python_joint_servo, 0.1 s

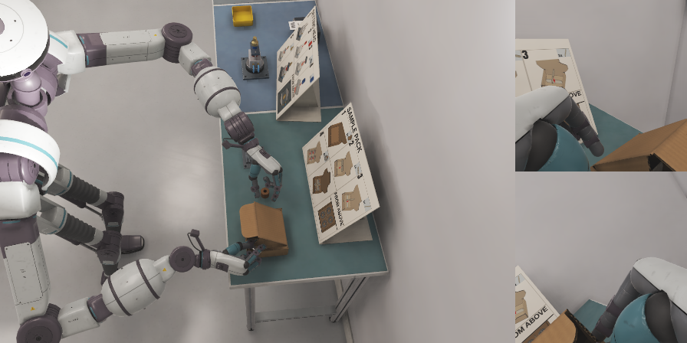R joints 17 49 -12 115 -18 -33 139, 722 -368 93, 79 52 -31, 58 -81 12, 0, tips 21 41 154, 25 66 155, 9 55 83. L joints 94 27 -88 92 59 -26 59, 762 -191 124, -9 -60 -79, -88 42 -22, 23, tips 21 -28 153, 22 -88 155, 9 -54 93. Torso joints 493. Base. Camera 659 -893 1393, 6 53 -84, 100 -10 0
right.servo_j([0.301, 0.854, -0.203, 2.008, -0.307, -0.580, 2.423])
right.gripper.move(0.000)
right.move_thumb(0.021, 0.041, 0.154)
right.move_index(0.025, 0.066, 0.155)
right.move_middle(0.009, 0.055, 0.083)
left.servo_j([1.647, 0.463, -1.539, 1.608, 1.022, -0.450, 1.038])
left.gripper.move(0.023)
left.move_thumb(0.021, -0.028, 0.153)
left.move_index(0.022, -0.088, 0.155)
left.move_middle(0.009, -0.054, 0.093)
torso.move(0.493)
base.move(0.000, 0.000, 0.000)

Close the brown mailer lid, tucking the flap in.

right.servo_j([0.303, 0.860, -0.206, 2.005, -0.300, -0.574, 2.422])
right.move_thumb(0.020, 0.051, 0.152)
right.move_index(0.026, 0.063, 0.154)
right.move_middle(0.009, 0.055, 0.082)
left.servo_j([1.655, 0.455, -1.586, 1.575, 1.104, -0.308, 0.897])
left.move_middle(0.008, -0.054, 0.092)
